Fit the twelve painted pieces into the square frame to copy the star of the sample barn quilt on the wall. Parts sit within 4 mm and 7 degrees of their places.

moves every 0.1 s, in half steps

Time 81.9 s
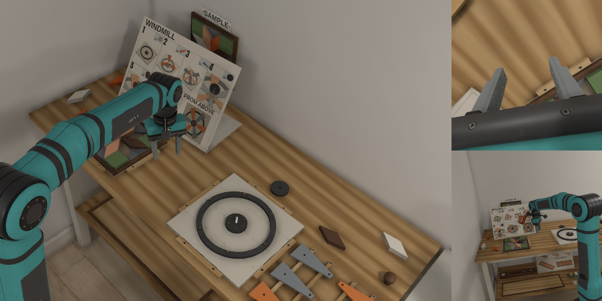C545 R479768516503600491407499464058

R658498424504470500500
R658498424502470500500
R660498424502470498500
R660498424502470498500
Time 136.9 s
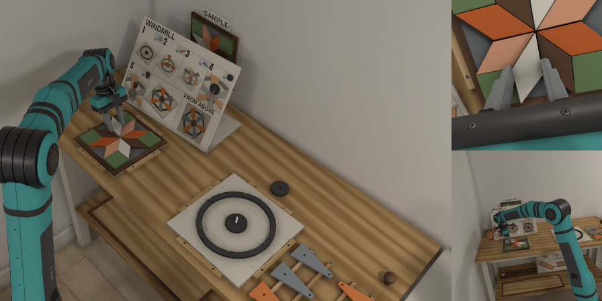C545 R431782561518597483431500427037

hold
hold
hold
R498496498500500500510
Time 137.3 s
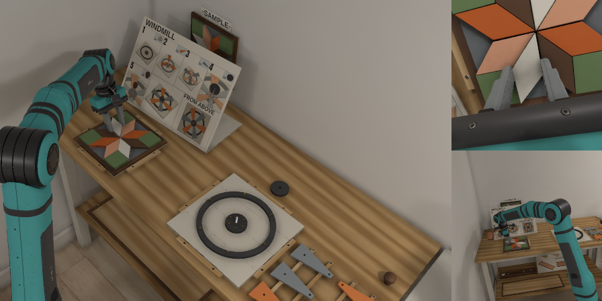C545 R431783561518597483431500427037

R498496498500500500508
hold
hold
R500496496
R500484496
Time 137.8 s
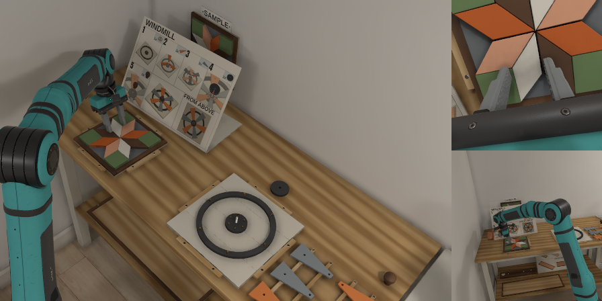C545 R431783561518597483431500427045

R503470494
R505448492
R508430485500500500540
R517410472500500500540
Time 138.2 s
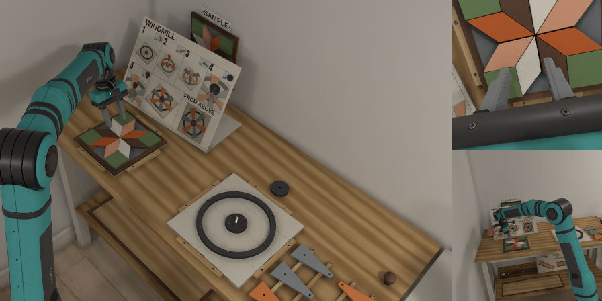C545 R432775559518597483432500427055

R526396458500500500540
R540384442500500500524
R548382426
R552392421
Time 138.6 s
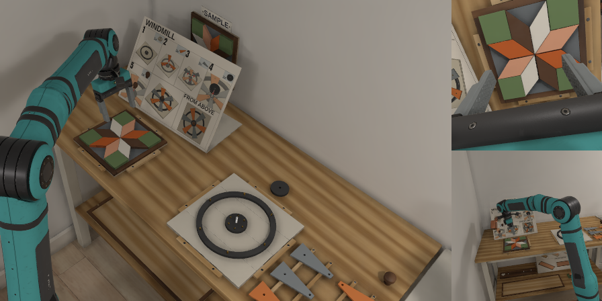C545 R438757550517597483432500427090

R550408423
R540430438
R529452453
R517472472
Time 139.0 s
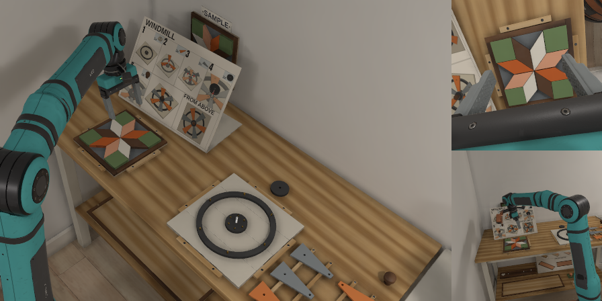C545 R444746541517597483432500427090

hold
hold
hold
R500496496
